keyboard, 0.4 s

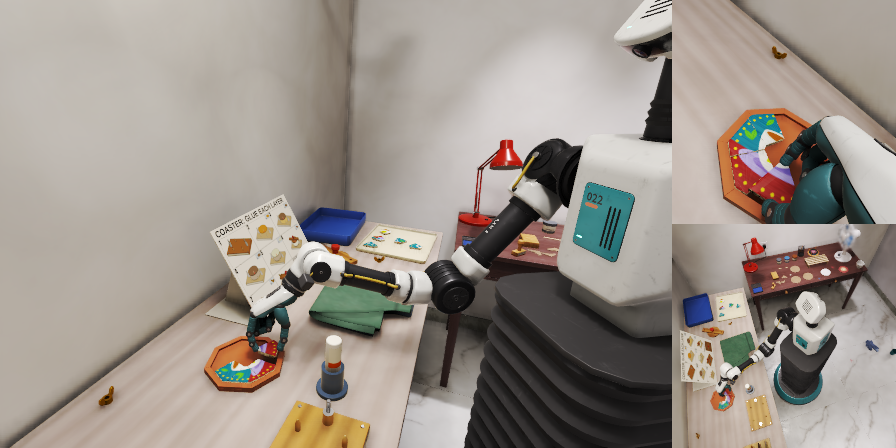R -135 542 678, 2 97 -25, -100 0 -8, 24, tips 15 20 124, 15 73 125, 6 44 64, -10 41 58, -21 41 52. Base. Camera 588, 1 34 94, 100 -4 0

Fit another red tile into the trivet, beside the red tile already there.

> f2 x16
